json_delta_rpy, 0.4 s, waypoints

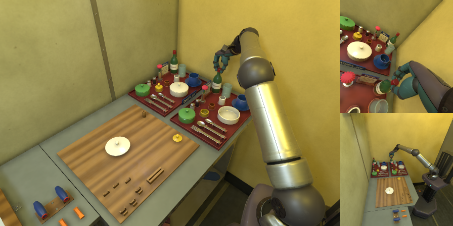R 402 -629 143, 0 -1 -100, 82 -58 1, 11, tips 15 33 124, 24 60 125, 7 58 125, -10 43 56, -22 41 51. Base. Camera 256 357 707, 29 -69 -67, -92 -40 1

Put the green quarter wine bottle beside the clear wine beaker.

{"arm": {"position": {"x": 0.2, "y": -0.5, "z": -2.2}, "rotation": {"roll": -0.1, "pitch": 0.0, "yaw": -0.1}, "grip": 0.00, "thumb": {"thumb_x": 2.4, "thumb_y": 22.8, "thumb_z": -9.0}, "index": {"index_x": -2.4, "index_y": -11.8, "index_z": -4.6}, "middle": {"middle_x": -1.6, "middle_y": -11.4, "middle_z": -5.0}, "ring": {"ring_x": -0.1, "ring_y": -0.6, "ring_z": 0.2}, "little": {"little_x": 1.0, "little_y": -1.3, "little_z": 1.2}}, "base": {"forward": -0.3, "left": 0.0, "turn_left": 0.0}}
